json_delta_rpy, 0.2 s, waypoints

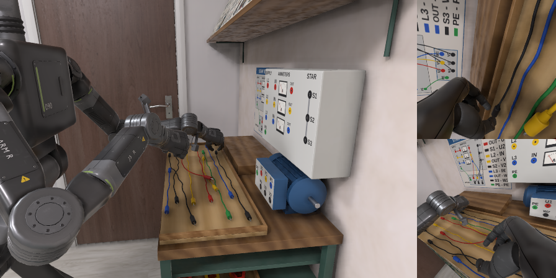R 384 59 153, -19 72 -67, 97 25 0, 14, tips 15 27 125, 15 67 125, 6 44 74, -10 40 66, -21 39 60. L 575 388 38, 11 66 -74, -99 10 -6, 6, tips 16 -31 124, 16 -61 125, 6 -44 73, -10 -40 65, -22 -39 59. Base. Camera 415 -754 418, 11 96 -28, 99 -11 -1

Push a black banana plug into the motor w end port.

{"right": {"position": {"x": -0.1, "y": 0.1, "z": 0.1}, "thumb": {"thumb_x": 0.1, "thumb_y": 0.0, "thumb_z": 0.0}, "index": {"index_x": -0.2, "index_y": -0.1, "index_z": 0.0}, "middle": {"middle_x": 0.2, "middle_y": -0.1, "middle_z": 0.1}, "ring": {"ring_x": -0.3, "ring_y": 0.1, "ring_z": 0.2}, "little": {"little_x": 0.5, "little_y": 0.1, "little_z": -0.6}}, "left": {"position": {"x": 1.1, "y": 0.5, "z": -14.5}, "rotation": {"roll": -0.1, "pitch": -0.4, "yaw": -0.3}, "grip": 0.10, "thumb": {"thumb_x": -0.5, "thumb_y": 2.1, "thumb_z": 0.4}, "index": {"index_x": -0.6, "index_y": -2.0, "index_z": 0.5}, "middle": {"middle_x": -0.8, "middle_y": 0.0, "middle_z": 1.1}, "ring": {"ring_x": 0.0, "ring_y": 0.0, "ring_z": 1.8}, "little": {"little_x": 0.0, "little_y": 0.0, "little_z": 1.0}}, "base": {"forward": -0.1, "left": 0.1, "turn_left": 0.0}}
